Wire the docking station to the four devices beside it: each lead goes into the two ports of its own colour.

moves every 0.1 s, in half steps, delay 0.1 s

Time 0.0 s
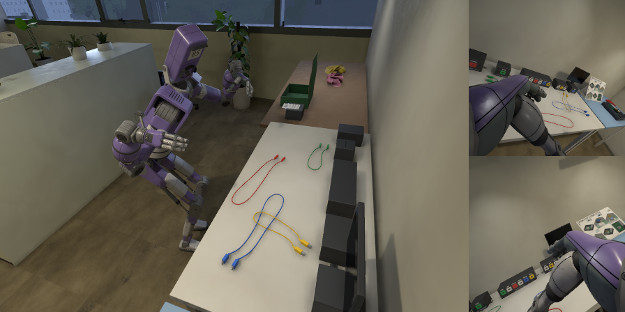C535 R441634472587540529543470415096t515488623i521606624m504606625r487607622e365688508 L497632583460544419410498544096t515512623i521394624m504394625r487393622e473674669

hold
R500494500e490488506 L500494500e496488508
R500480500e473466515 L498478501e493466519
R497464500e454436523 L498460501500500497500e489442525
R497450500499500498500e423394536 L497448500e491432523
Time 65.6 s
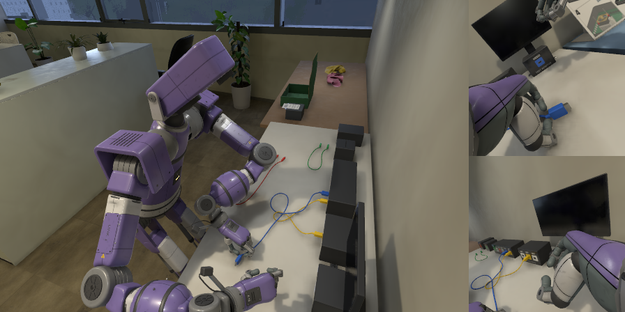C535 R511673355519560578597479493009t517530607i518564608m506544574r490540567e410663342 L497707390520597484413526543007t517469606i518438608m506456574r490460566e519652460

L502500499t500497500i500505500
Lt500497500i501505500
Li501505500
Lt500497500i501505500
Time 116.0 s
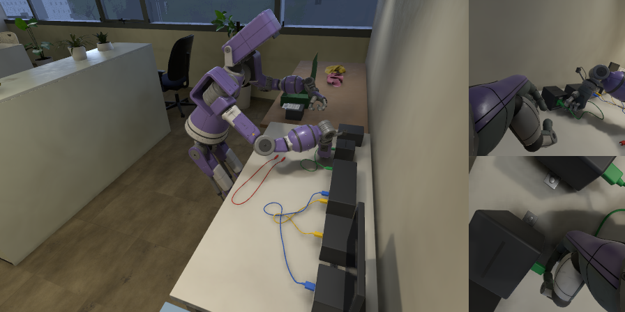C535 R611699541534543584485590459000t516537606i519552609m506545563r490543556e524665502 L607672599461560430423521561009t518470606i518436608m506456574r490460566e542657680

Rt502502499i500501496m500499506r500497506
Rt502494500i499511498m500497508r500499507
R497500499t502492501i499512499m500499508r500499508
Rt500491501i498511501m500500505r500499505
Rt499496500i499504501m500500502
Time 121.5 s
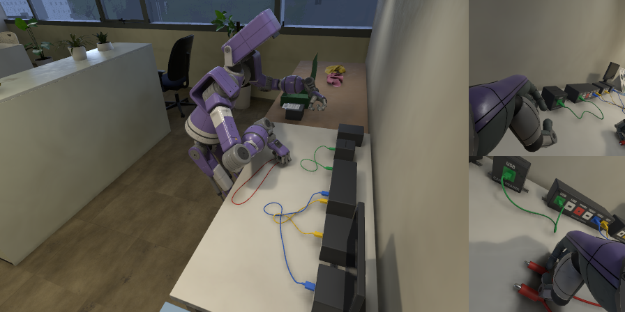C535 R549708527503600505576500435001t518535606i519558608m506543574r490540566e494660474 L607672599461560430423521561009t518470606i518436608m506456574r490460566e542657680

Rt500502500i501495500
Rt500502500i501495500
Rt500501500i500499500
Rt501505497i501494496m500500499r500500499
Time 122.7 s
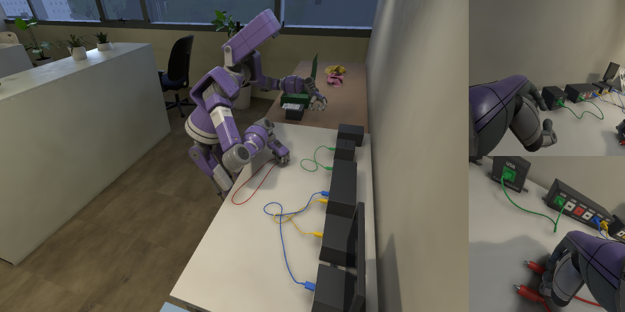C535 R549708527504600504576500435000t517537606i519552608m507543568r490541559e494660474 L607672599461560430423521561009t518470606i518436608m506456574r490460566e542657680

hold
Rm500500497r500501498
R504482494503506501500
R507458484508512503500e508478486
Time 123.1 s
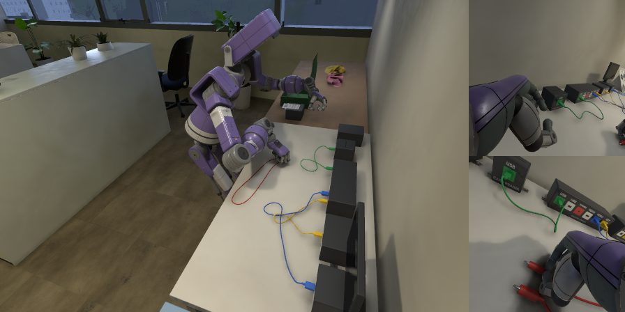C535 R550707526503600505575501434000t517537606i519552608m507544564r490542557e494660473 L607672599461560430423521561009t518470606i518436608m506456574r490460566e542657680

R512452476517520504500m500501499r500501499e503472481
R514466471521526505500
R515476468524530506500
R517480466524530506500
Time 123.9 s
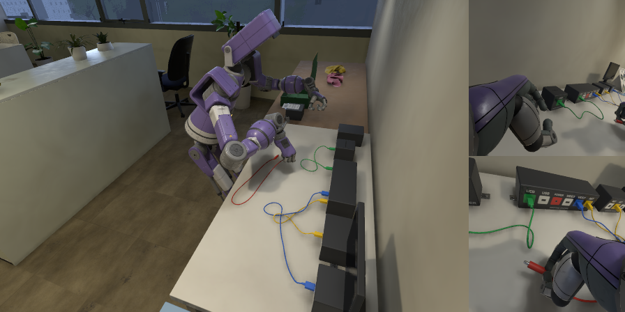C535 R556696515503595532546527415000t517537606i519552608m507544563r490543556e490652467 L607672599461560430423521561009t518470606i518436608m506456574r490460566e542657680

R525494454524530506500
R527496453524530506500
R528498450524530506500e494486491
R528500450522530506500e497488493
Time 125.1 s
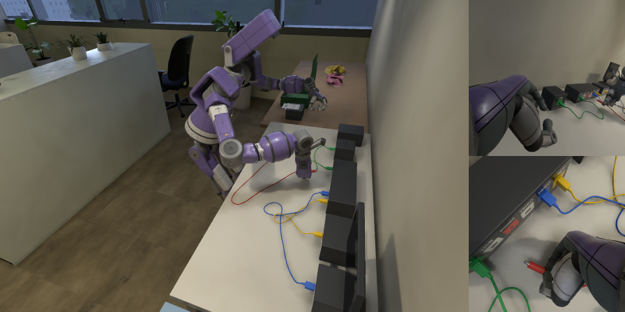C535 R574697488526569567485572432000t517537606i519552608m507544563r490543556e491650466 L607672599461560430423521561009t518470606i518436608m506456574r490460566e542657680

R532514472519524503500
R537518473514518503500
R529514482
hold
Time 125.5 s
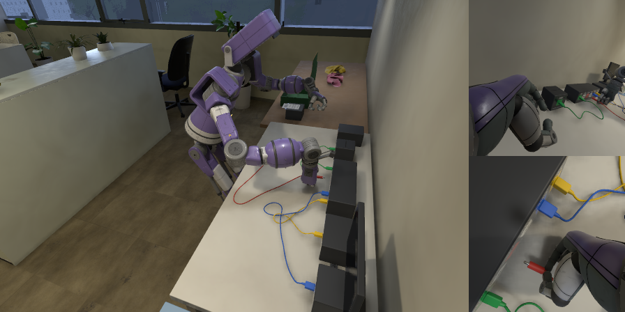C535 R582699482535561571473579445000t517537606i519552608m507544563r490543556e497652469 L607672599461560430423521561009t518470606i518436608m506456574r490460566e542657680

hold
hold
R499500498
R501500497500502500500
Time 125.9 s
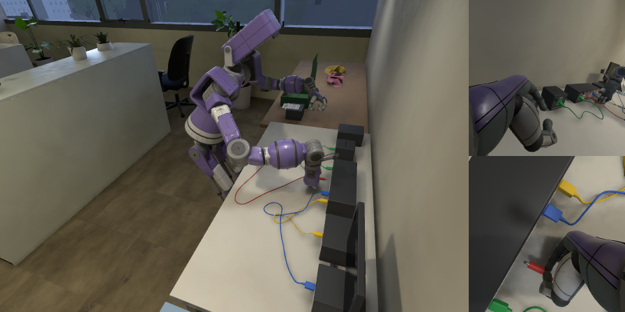C535 R582700482535562570473579445000t517537606i519552608m507544563r490543556e497652469 L607672599461560430423521561009t518470606i518436608m506456574r490460566e542657680

R507500495501504502500
R515500494501506504500
R520498492501504504500
R519498493
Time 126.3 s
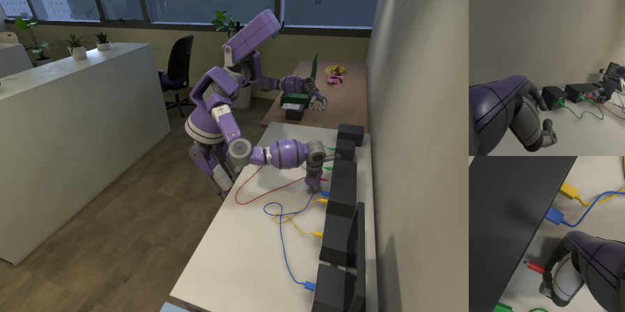C535 R585699481536562570470579446000t517537606i519552608m507544563r490543556e500651470 L607672599461560430423521561009t518470606i518436608m506456574r490460566e542657680

R511500496
hold
hold
hold
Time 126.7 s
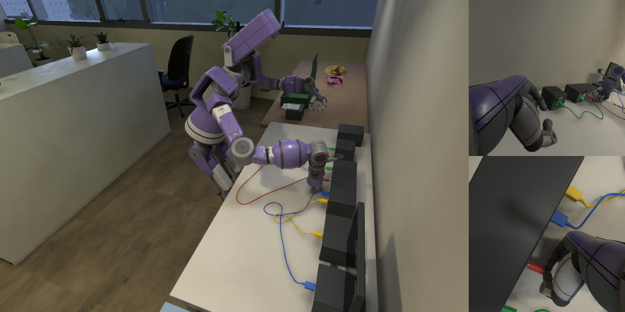C535 R586700480536562570469579446000t517538606i519552608m507544563r490543556e502651471 L607672599461560430423521561009t518470606i518436608m506456574r490460566e542657680

R511498496499488496500
R517496493497476493500
R520494492497480493500
R521496494
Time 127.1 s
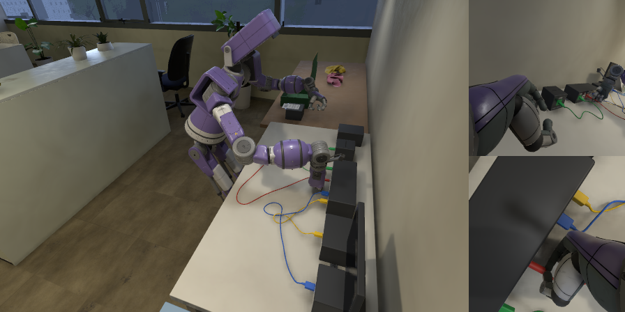C535 R587700479529562573478579442000t516538606i519552608m507544563r490543556e503651471 L606672599461560430423521561009t518470606i518436608m506456574r490460566e542657680

R522496496
hold
R514496499
hold
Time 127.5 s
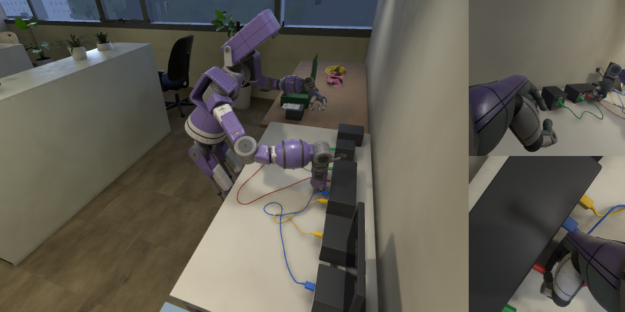C535 R588700479529562573478579442000t516538606i519552608m507544563r490543556e505650472 L606672599461560430423521561009t518470606i518436608m506456574r490460566e542657680

hold
R518492497
R521490498
hold
hold
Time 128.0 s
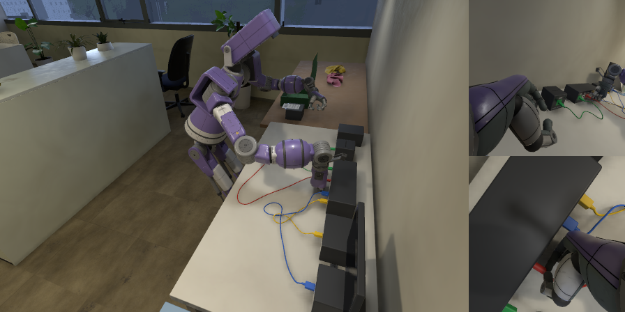C535 R588699480529562573478578442000t516538606i519553608m507544563r490543556e505650472 L606672599461560430423521561009t518470606i518436608m506456574r490460566e542657680

R510494498
R503496501
R497498503
R495498504
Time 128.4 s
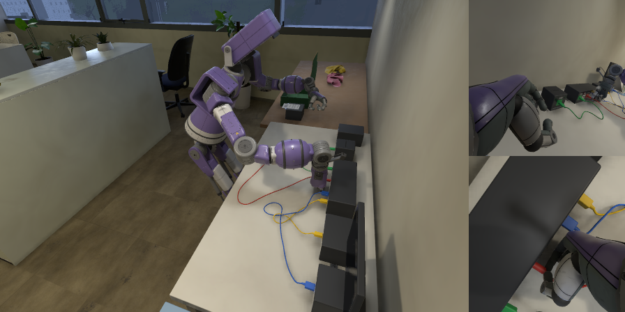C535 R588699480530562573479579442000t517538606i519552608m507544563r490543556e504651471 L607672599461560430423521561009t518470606i518436608m506456574r490460566e542657680

R495498504
hold
R497500503
hold
Ri504482486
Rt503513492i503488491m500500502r500499502
Rt501501499i500501497m500499507r500499505
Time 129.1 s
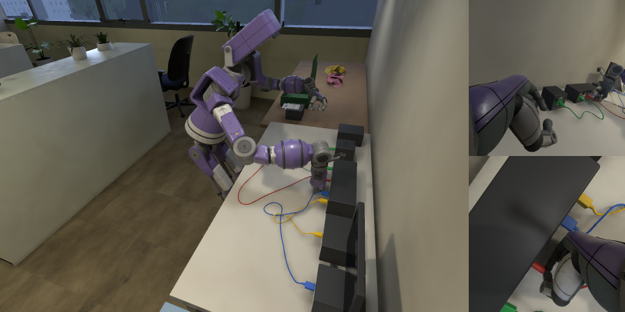C535 R588699480530562573479579442000t517538606i519552608m507544563r490543556e503651471 L607672599461560430423520561009t518470606i518436608m506456574r490460566e542657680

Rt501493500i499510499m500500507r500498509
R496500501t500491501i498512500m500500505r500498508
Rt499491500r500499505
Rt500497500i500503501m499500502
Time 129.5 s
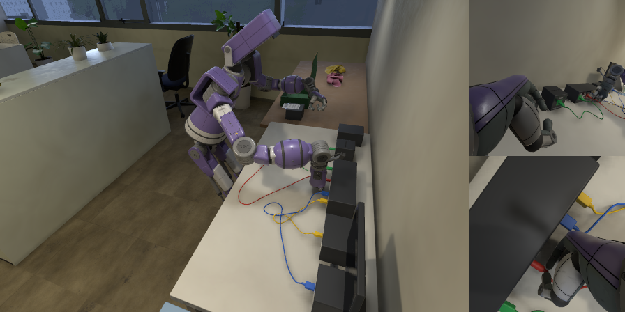C535 R587699480530562573479579442009t517530607i518564608m507544570r490540565e503651471 L607672599461560430423521561009t518470606i518436608m506456574r490460566e542657680

Rm499500504
Rt500501500
Rm500500502
R497496497
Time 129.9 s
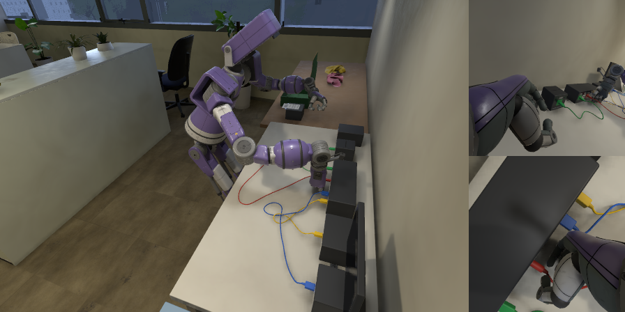C535 R587699480530562573479579442009t518530606i518564608m506544574r490540566e503651471 L607672599461560430423521561009t518470606i518436608m506456574r490460566e542657680

R488484485
R475470475498498501500
R469460486493490498500e471476475
R468456506485480495500
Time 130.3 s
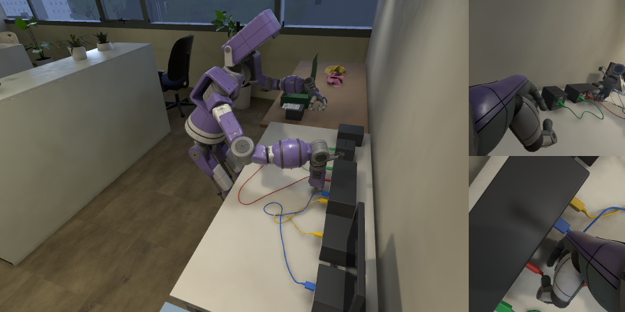C535 R583694477528563572481577440009t517530606i518564608m506544574r490540566e499648468 L607672599461560430423521561009t518470606i518436608m506456574r490460566e542657680

R467464526481474495500
R465474537479470495500
R464482544479470495500
R462486551478470494500
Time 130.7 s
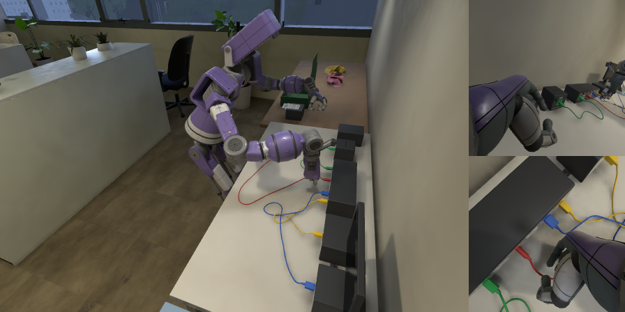C535 R575688483517573566497568426009t517530606i518564608m506544574r490540566e493645464 L607672599461560430423521561009t518470606i518436608m506456574r490460566e542657680

R459492559478470494500
R456496564479468495500
R458500568481470495500
R457504572481470495500
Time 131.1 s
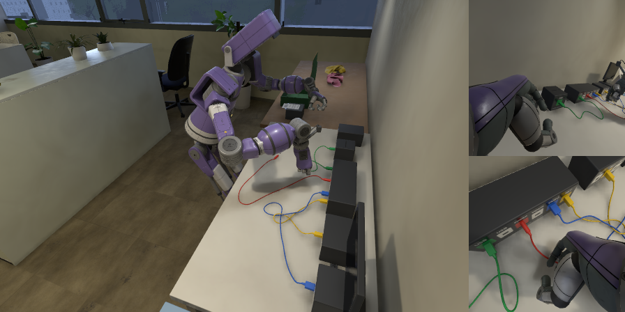C535 R567687494508581558515556419009t517530606i518564608m506544574r490540566e488645463 L607672599461560430423521561009t518470606i518436608m506456574r490460566e542657680

R457508572478470494500
R456510575478468494500
R457514572479470495500
R461516571479470495500
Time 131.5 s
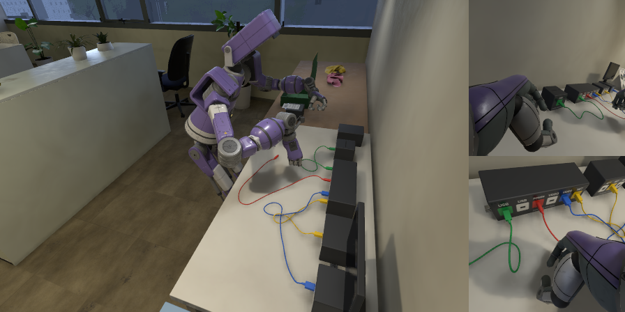C535 R558689509501589545536542416009t517530606i518564608m506544574r490540566e489648465 L607672599461560430423521561009t518470606i518436608m506456574r490460566e542657680

R464518568479470495500e524520517
R465520565479468495500
R469522559478470494500
R473524551479470495500
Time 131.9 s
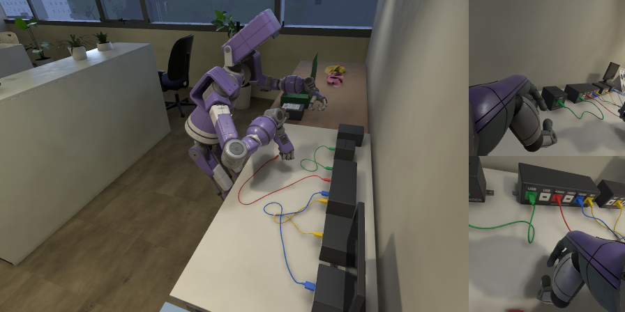C535 R550693522496595530555527421009t517530606i518564608m506544574r490540566e494654469 L607672599461560430423521561009t518470606i518436608m506456574r490460566e542657680

R478522543481472495500
R483522533481474495500
R489522521485480495500
R492522514489484498500
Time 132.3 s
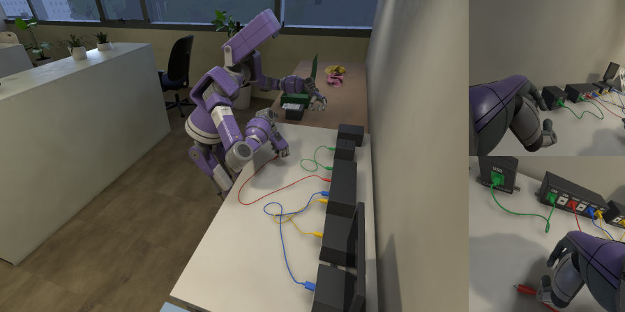C535 R546699530496599514571512431009t517530606i518564608m506544574r490540566e497658473 L607672599461560430423521561009t518470606i518436608m506456574r490460566e542657680

R497514508
hold
R500502500500500500500
hold
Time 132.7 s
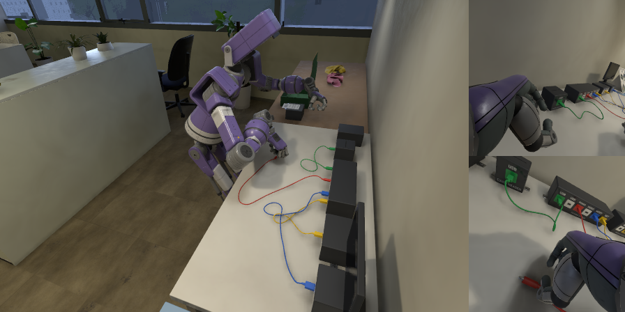C535 R545701531496599511574511434009t517530606i518564608m506544574r490540566e498659474 L607672599461560430423521561009t518470606i518436608m506456574r490460566e542657680

hold
R484518504
R471536507
R476538505e486510501
R492526501
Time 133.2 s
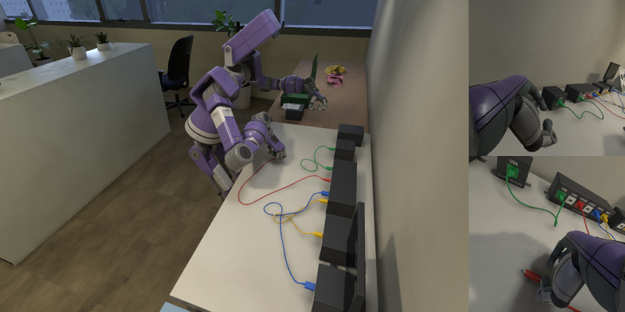C535 R541706532496599511574511433009t517530606i518564608m506544574r490540566e495661474 L607672599461560430423521561009t518470606i518436608m506456574r490460566e542657680

R500514500
hold
hold
hold
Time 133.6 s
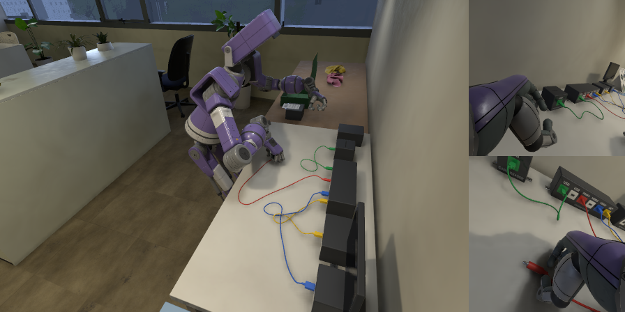C535 R541708532496599511574511433009t517530606i518564608m506544574r490540566e494661474 L607672599461560430423521561009t518470606i518436608m506456574r490460566e542657680

R501500502t500505500i500495500
hold
R501500502i500494500
Ri501494500
Rt500501500i501494500
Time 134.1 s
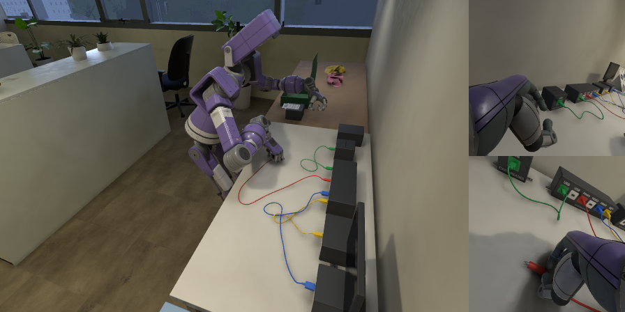C535 R541708533496599511574511433001t517535606i518558608m506544574r490540566e495662475 L607672599461560430423521561009t518470606i518436608m506456574r490460566e542657680

Rt500502500i501494499
Rt500503500i500495499
Rt500503500
R503496501500502500500t501503498i501496498m500500499r500500499
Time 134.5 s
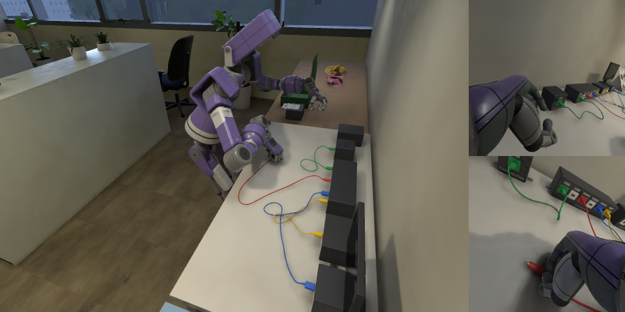C535 R541708533496599511574511433000t517536607i519553608m506544574r490540566e495662475 L607672599461560430423521561009t518470606i518436608m506456574r490460566e542657680

R514478509504506500500t501504497i501494497m500500498r500500498
R527458520511512502500t500505497i501493496m500500497r500500497
R535458525519518503500t500506497
R539470528526522505500t500507497i501493496m500500498r500501498
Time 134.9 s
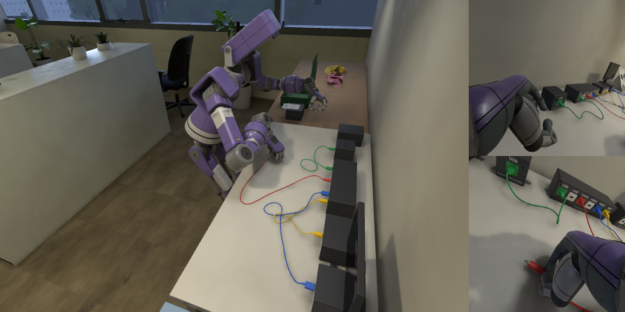C535 R546702536496598519568517429000t518536607i519552608m506544571r490540563e500662477 L607672599461560430423521561009t518470606i518436608m506456574r490460566e542657680

R542480531528526506500t501508496m500500498r500501498
R548482535528528506500i502492495e536500520
R553486537527526504500t501509495i502491494e549482515
R559486541527526504500e553476514
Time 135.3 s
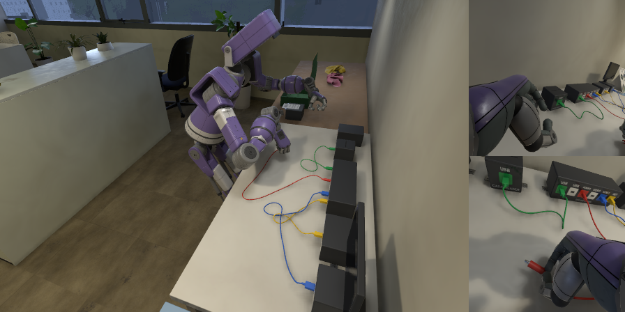C535 R556697544497592539553534422000t518536607i519552608m506544569r490541561e507662481 L607672599461560430423521561009t518470606i518436608m506456574r490460566e542657680

R562490544527526504500t501511494i502490493m500500499r500500499e546492525
R566490547527528504500e540504536
R566494547527528504500
R570494548527526504500t501512493i502488492m500500498r500500499
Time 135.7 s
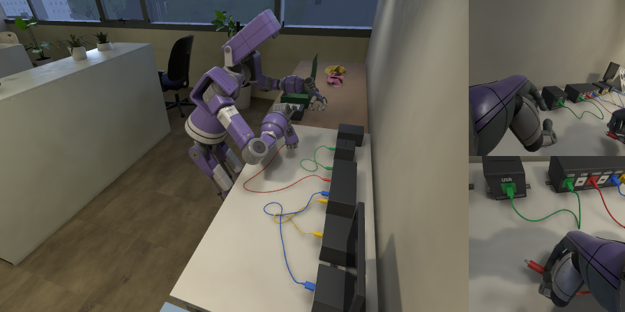C535 R569695554503583556536552422000t518536607i520552608m506544568r490541560e516662488 L607672599461560430423521561009t518470606i518436608m506456574r490460566e542657680

R570498548527526504500
R570500548527526504500t501514492i502487491r500501499
R571502550527526504500
R570502548526526505500
